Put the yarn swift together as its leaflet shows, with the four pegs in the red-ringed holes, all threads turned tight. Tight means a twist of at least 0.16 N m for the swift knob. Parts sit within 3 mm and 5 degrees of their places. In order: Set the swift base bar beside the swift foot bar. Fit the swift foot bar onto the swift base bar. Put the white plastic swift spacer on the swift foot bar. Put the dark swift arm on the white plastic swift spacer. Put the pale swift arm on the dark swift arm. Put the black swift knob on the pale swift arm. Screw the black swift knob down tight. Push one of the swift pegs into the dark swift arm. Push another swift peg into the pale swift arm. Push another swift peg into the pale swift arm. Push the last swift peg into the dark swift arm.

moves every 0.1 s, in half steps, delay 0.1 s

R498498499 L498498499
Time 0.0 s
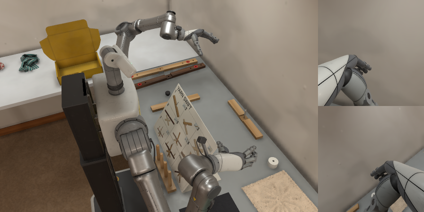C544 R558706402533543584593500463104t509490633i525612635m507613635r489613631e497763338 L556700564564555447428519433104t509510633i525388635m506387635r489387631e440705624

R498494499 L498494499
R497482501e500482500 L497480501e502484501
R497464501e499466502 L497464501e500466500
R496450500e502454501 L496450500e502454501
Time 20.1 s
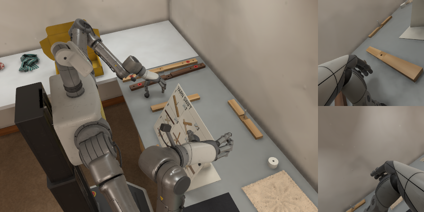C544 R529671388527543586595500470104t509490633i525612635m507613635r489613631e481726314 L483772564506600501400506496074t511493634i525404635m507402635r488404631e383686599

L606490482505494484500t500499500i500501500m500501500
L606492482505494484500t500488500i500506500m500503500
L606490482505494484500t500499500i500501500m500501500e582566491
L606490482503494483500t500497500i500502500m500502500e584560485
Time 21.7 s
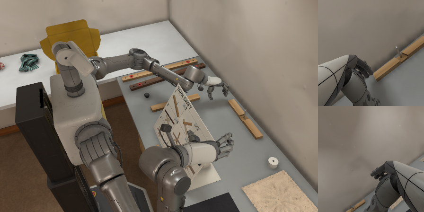C544 R530671388527543586595500470104t509490633i525612635m507613635r489613631e481726314 L573765536520598501404519478064t512489634i525409635m507409635r488408631e460720573

L592488443488494512500
L585504448489494510500
L571536456493494508500
L545552471495494504500
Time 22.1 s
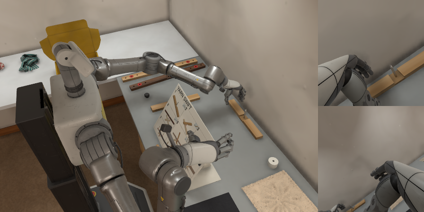C544 R530671387527543586595500470104t509490633i525612635m507613635r489613631e481726314 L594766522509599493404506472064t512489634i525409635m507409635r488408631e483715548

L519548488
L502534501
hold
hold
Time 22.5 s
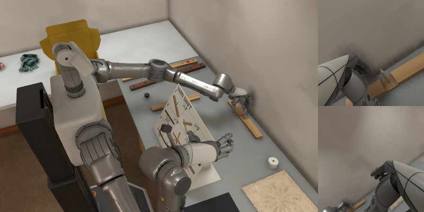C544 R529671388527543586595500470104t509490633i525612635m507613635r489613631e481726314 L599775519507599491405504470064t512489634i525409635m507409635r488408631e485719541

hold
hold
hold
hold
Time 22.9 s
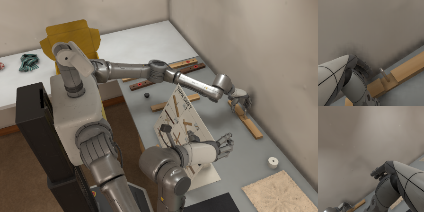C544 R530671387527542586595500470104t509490633i525612635m507613635r489613631e481726314 L599775519508599491405505470064t512489634i525409635m507409635r488408631e485719542

L497498505
hold
hold
hold
L497510501t500497500i500504500m500503500r500503500
